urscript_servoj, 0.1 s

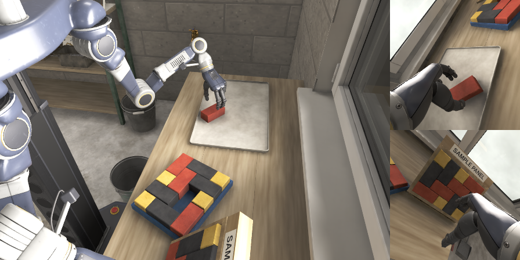R joints 91 18 -47 129 38 -105 -19, 340 -356 176, 0 0 -100, 100 0 0, 96, tips 15 -12 123, 21 106 124, 4 106 125, -13 107 122, -28 104 102. L joints 65 31 -20 81 49 -102 -72, 411 441 79, 0 0 -100, -77 63 0, 64, tips 15 -7 124, 24 -86 125, 6 -86 125, -10 -40 66, -22 -39 59. Torso joints 562. Base. Camera 572 -522 775, -19 73 -66, 98 21 -4
servoj([1.5855, 0.3177, -0.8254, 2.2491, 0.6689, -1.8408, -0.3307]) # right
rq_move(0) # right
set_thumb([0.015, -0.012, 0.123]) # right
set_index([0.021, 0.106, 0.124]) # right
set_middle([0.004, 0.106, 0.125]) # right
set_ring([-0.013, 0.107, 0.122]) # right
set_little([-0.028, 0.104, 0.102]) # right
servoj([1.1367, 0.5346, -0.3511, 1.4220, 0.8483, -1.7838, -1.2611]) # left
rq_move(86) # left
set_thumb([0.015, -0.007, 0.124]) # left
set_index([0.024, -0.086, 0.125]) # left
set_middle([0.006, -0.086, 0.125]) # left
set_ring([-0.010, -0.040, 0.066]) # left
set_little([-0.022, -0.039, 0.059]) # left
set_torso([0.562])
set_base([0.000, 0.000, 0.0000])

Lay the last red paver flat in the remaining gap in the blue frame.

servoj([1.1361, 0.5328, -0.3523, 1.4264, 0.8463, -1.7831, -1.2584]) # left
rq_move(87) # left
set_little([-0.021, -0.039, 0.059]) # left
